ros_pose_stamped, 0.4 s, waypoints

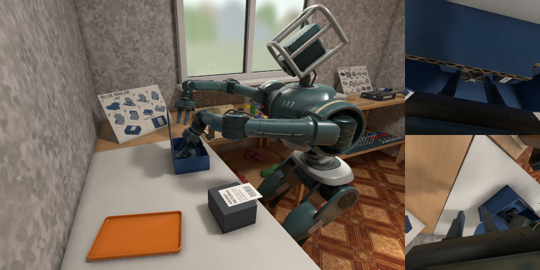R 514 -327 115, 27 36 -89, -81 59 -1, 36. L 531 -130 30, 59 4 -80, -5 100 2, 52. Base. Camera 536 751 495, -12 -91 -40, -99 14 -3
right_pose: {position: {x: 0.5145, y: -0.3269, z: 0.1145}, orientation: {x: -0.443, y: 0.867, z: 0.099, w: 0.207}}
right_gripper: {position: 0.0364}
left_pose: {position: {x: 0.5313, y: -0.1295, z: 0.0304}, orientation: {x: -0.021, y: 0.949, z: 0.016, w: 0.313}}
left_gripper: {position: 0.0521}
base: {forward: 0.0000, left: 0.0000, turn_left: 0.000}

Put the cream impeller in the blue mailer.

right_pose: {position: {x: 0.5152, y: -0.3265, z: 0.1141}, orientation: {x: -0.443, y: 0.866, z: 0.099, w: 0.207}}
left_pose: {position: {x: 0.5313, y: -0.1295, z: 0.0224}, orientation: {x: -0.024, y: 0.951, z: 0.014, w: 0.308}}
left_gripper: {position: 0.0377}
